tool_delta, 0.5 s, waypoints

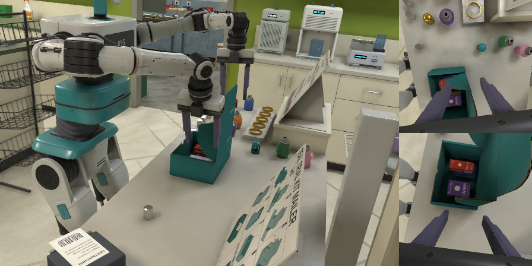R 43 450 1031, 10 95 29, 95 0 -33, 79. L 154 371 1280, 6 99 -9, 97 -7 -24, 69. Base. Camera 1415, 3 38 92, 100 -8 0

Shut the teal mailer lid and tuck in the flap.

R498464559500522500500 L440514428483503469499 B500500500
